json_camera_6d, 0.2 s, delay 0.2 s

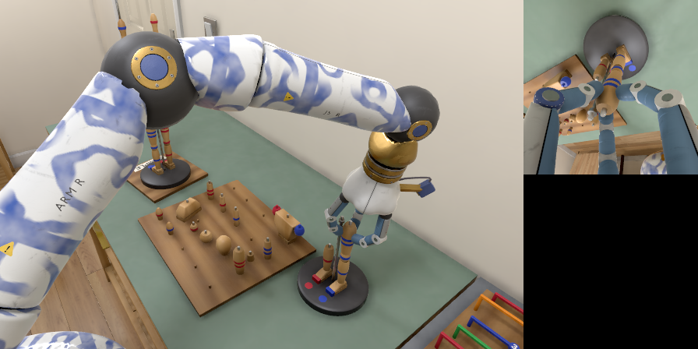R 159 102 662, -13 72 68, -42 58 -70, 19, tips 0 -18 146, 11 8 143, -20 5 146. Base. Camera 624, -1 -83 -56
{"arm": {"position": [0.159, 0.102, 0.662], "rotation": [0.899, 0.378, -0.222, -0.417, 0.583, -0.697], "gripper": 0.019, "thumb": [0.000, -0.018, 0.146], "index": [0.011, 0.008, 0.143], "middle": [-0.020, 0.005, 0.146]}, "base": [0.000, 0.000, 0.000]}

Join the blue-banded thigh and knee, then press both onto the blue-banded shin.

{"arm": {"position": [0.160, 0.112, 0.669], "rotation": [0.898, 0.379, -0.223, -0.418, 0.580, -0.699], "gripper": 0.004, "thumb": [0.000, 0.002, 0.135], "index": [-0.007, -0.004, 0.130], "middle": [0.008, -0.005, 0.129]}, "base": [0.000, 0.000, 0.000]}
